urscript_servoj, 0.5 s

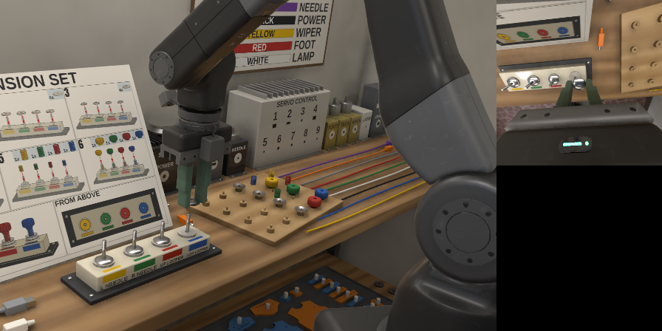R joints -42 38 97 0 45 10, 436 248 96, 0 0 -100, 53 -85 0, 26. Torso joints 462. Base. Camera -448 431 492, 90 -28 -34, -25 -96 11
servoj([-0.7286, 0.6667, 1.6959, -0.0054, 0.7771, 0.1708])
rq_move(195)
set_torso([0.462])
set_base([0.000, 0.000, 0.0000])

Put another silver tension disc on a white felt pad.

servoj([-0.7543, 0.6769, 1.7172, 0.0014, 0.7466, 0.1909])
rq_move(222)
set_base([0.000, 0.000, 0.0001])
